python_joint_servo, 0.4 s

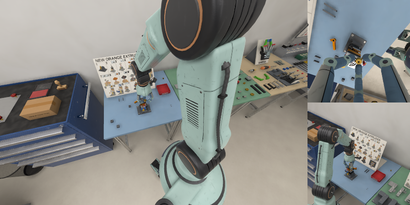R joints 7 10 123 1 40 -162, 375 -46 137, 0 -1 -100, -91 42 -1, 21, tips 0 -19 146, 17 10 147, -16 9 146. Torso joints 287. Base. Camera 28 164 678, 45 -36 -82, -63 -77 0
arm.servo_j([0.117, 0.180, 2.142, 0.014, 0.691, -2.835])
arm.gripper.move(0.021)
arm.move_thumb(0.000, -0.019, 0.146)
arm.move_index(0.017, 0.010, 0.147)
arm.move_middle(-0.016, 0.009, 0.146)
torso.move(0.287)
base.move(0.000, 0.000, 0.000)

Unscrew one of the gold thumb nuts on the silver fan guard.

arm.servo_j([0.118, 0.175, 2.143, 0.017, 0.692, -1.986])
arm.gripper.move(0.022)
arm.move_index(0.016, 0.009, 0.147)
arm.move_middle(-0.017, 0.010, 0.146)
